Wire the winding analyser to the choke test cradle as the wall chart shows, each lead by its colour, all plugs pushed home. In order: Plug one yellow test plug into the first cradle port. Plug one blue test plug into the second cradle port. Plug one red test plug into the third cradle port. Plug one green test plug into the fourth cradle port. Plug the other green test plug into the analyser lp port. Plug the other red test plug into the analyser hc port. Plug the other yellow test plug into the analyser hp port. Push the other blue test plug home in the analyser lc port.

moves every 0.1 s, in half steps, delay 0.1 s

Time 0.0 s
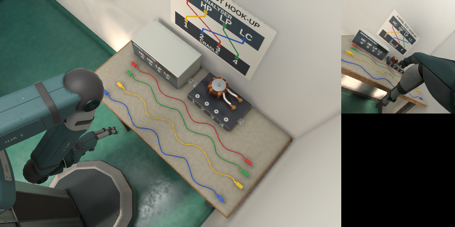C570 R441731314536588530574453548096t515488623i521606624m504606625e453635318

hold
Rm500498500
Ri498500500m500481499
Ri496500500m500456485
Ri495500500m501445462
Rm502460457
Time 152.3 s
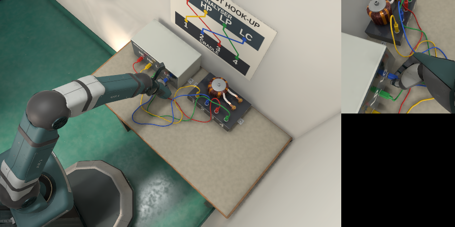C570 R493759386495565576557565449003t515533624i516558625m506544575e429651311

Rt504529488i505475488
Rt504531486i506473486m500500497
Ri506472486m500500497
Rm500500497
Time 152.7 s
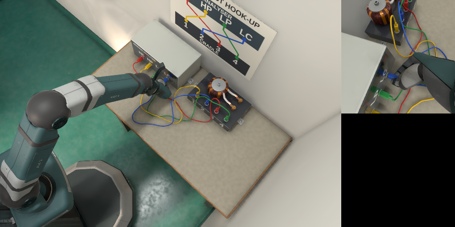C570 R493759386495565576557565449000t515536624i516557625m506544571e429651311

Rm500500497
R502498502m500500497
R503496508
R505494513m500500497
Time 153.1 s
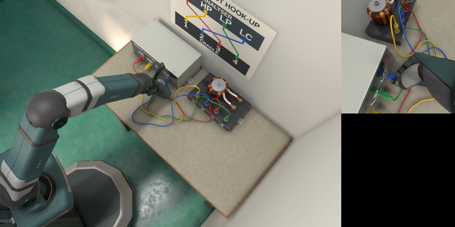C570 R493759386495565576556565449000t515537624i516558625m507544568e429651312

R506494515
R508494517t505528487i506471485m500500497
R510494517502498498500
R510492519
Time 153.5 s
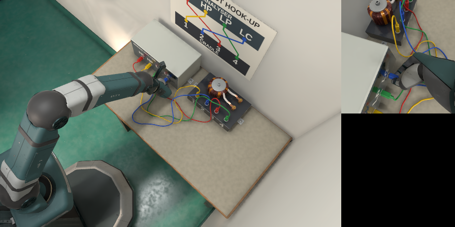C570 R494758387494565576556565449000t514537623i516559625m507544564e429652312

R510494519m500501498
R510492519
hold
R506494515
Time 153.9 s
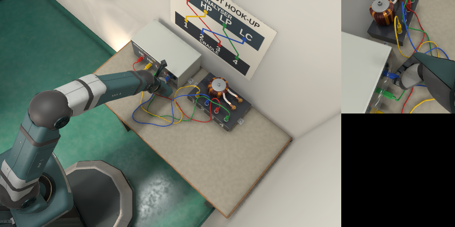C570 R494758388494565576556565448000t512538623i516560625m507545562e429652312

R505496511
R503498506
R502500502502500498500
R500500500
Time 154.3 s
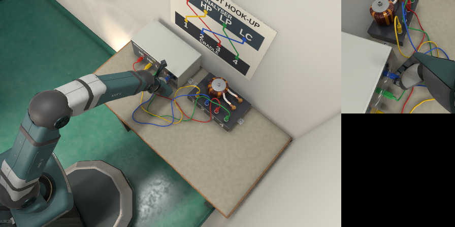C570 R494758387494565576556565449000t512538623i516559625m507545562e429652312

hold
Rt505528487
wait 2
Rt503515495i503484494
Rt501500500i500499500
Rt500498500i499502500
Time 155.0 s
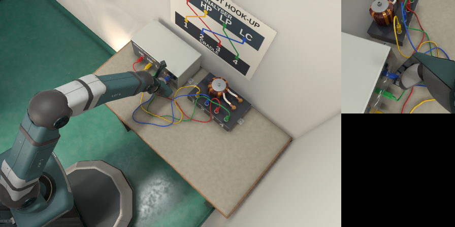C570 R494759387495565576557565449001t513537623i516560625m507545562e429652312

Rt500496500i499504500
Rt501494500i500505500m500500502
Rt502493501i500505500m500497504
Rt502495501i500502500m500500505
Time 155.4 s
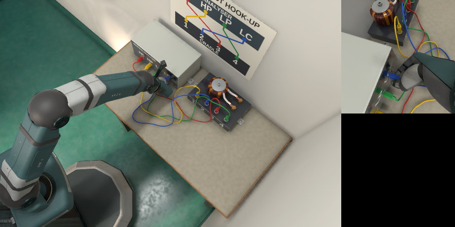C570 R494758388495565576557565449009t513531624i515565626m507544564e429652312

Rm500498505
R499494494i500499500m499500507
R498486482500502500500
R493476471m500501504
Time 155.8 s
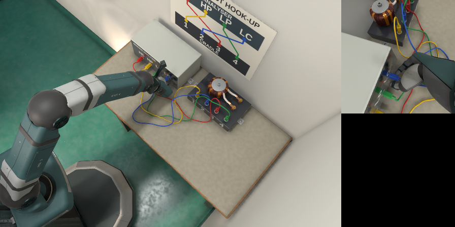C570 R494756385495565576556565449011t514528624i515566626m506543572e428650311

R486470464500502500500
R482470466500502500500m500500502
R483474472
R488484482
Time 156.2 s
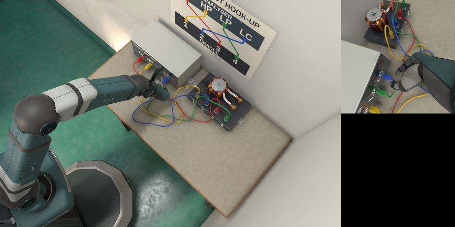C570 R490751379497564576556565448011t514528624i515566626m506543574e424644305

R495492493
hold
R500500500
hold
hold
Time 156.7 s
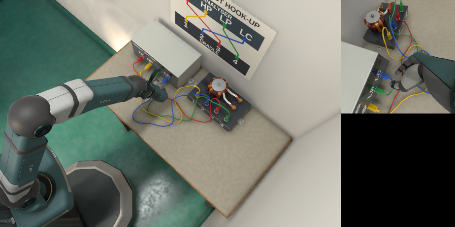C570 R490750378496565576556565448011t514528624i515566626m506543574e423643304

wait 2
R501492492498494496500t501488500i500511500
R504480484497486492500t501480500i500520500
R505468476493478487500
R505462470492472483500
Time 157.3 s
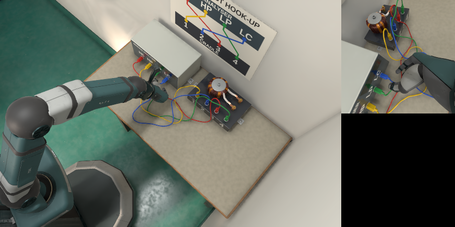C570 R490748376494566575562561451032t515515625i515580626m506543575e422641302

R506460468492470483500
R506458468490470481500
R506460468490470481500
R504460468488470481500
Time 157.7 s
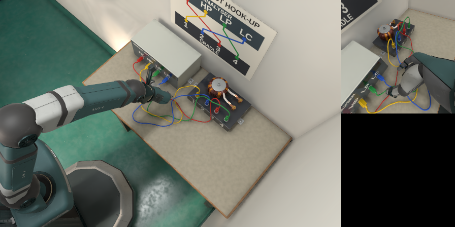C570 R491739369488572568579549463041t515508624i515585626m506543575e418636295

R504460468488470483500
R503462470488472482500
R505462470488472481500
R506462468486472480500
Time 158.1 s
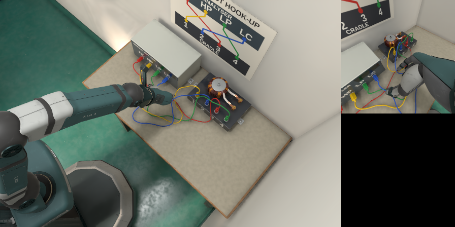C570 R492730361485581557593532479041t515508624i515585626m506543575e413633289

R503464470486472480500
R503466470486472480500
R503466470484472480500
R503466470484472480500
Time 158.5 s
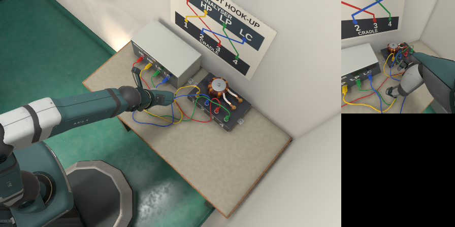C570 R493723354487588545599516497041t515508624i515585626m506543575e408630284

R503466470484474482500
R503468470484474482500
R503468472482474480500
R501466472482474480500
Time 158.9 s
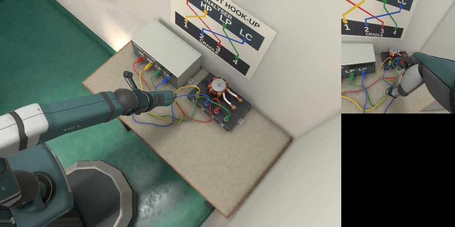C570 R494716348492595532599503515041t515508624i515585626m506543575e403628280

R501466470482474480500
R501468470482474480500
R501468472482476482500
R501470474482478482500
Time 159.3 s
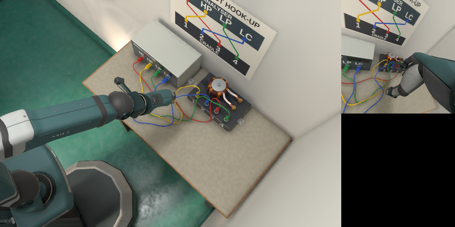C570 R494710342501598520595493532041t515508624i515585626m506543575e398627276

R503474476484480484500
R503478478485482486500
R502482484489486489500
R499488488491490491500
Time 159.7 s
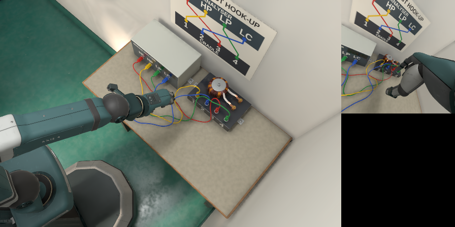C570 R495705337510599509588487546041t515508624i515585626m506543575e394626273

R501492492
hold
hold
hold
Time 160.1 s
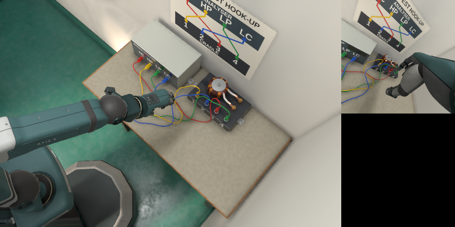C570 R495704335512599507586486549041t515508624i515585626m506543575e393626273

hold
hold
hold
hold
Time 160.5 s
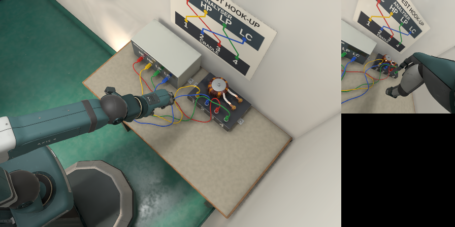C570 R495704335512599507586486549041t515508624i515585626m506543575e393626273

hold
hold
hold
hold
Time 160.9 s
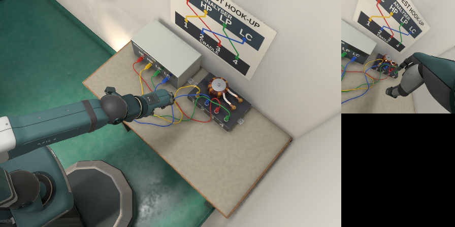C570 R495704335512599507586486549041t515508624i515585626m506543575e393626273

done
